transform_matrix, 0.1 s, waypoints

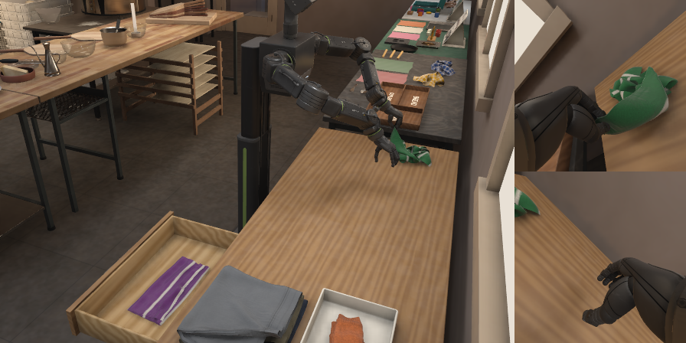R 569 -182 955, 0 0 -100, 100 9 0, 55, tips 13 5 104, 18 73 106, 3 73 105, -11 73 102, -23 75 92. L 539 254 921, 16 3 -99, -98 -15 -16, 0, tips 13 -31 103, 18 -39 105, 4 -35 104, -10 -39 103, -24 -40 91. Base. Camera 781 -1903 1836, -36 79 -49, 91 42 1
right matrix: -0.087 0.996 -0.001 0.569 0.996 0.087 0.000 -0.182 0.000 -0.001 -1.000 0.955; gripper: 0.055; thumb: 0.013 0.005 0.104; index: 0.018 0.073 0.106; middle: 0.003 0.073 0.105; ring: -0.011 0.073 0.102; little: -0.023 0.075 0.092
left matrix: 0.154 -0.976 0.157 0.539 -0.988 -0.151 0.030 0.254 -0.005 -0.160 -0.987 0.921; gripper: 0.000; thumb: 0.013 -0.031 0.103; index: 0.018 -0.039 0.105; middle: 0.004 -0.035 0.104; ring: -0.010 -0.039 0.103; little: -0.024 -0.040 0.091
base: 0.000 0.000 0.000

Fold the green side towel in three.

right matrix: -0.087 0.996 -0.001 0.569 0.996 0.087 0.001 -0.182 0.001 -0.001 -1.000 0.955; ring: -0.011 0.072 0.102; little: -0.023 0.074 0.092
left matrix: 0.102 -0.974 0.205 0.522 -0.995 -0.098 0.027 0.252 -0.006 -0.206 -0.978 0.949; thumb: 0.016 -0.057 0.090; index: 0.015 -0.022 0.095; middle: 0.004 -0.029 0.100; ring: -0.010 -0.038 0.103; little: -0.023 -0.039 0.091
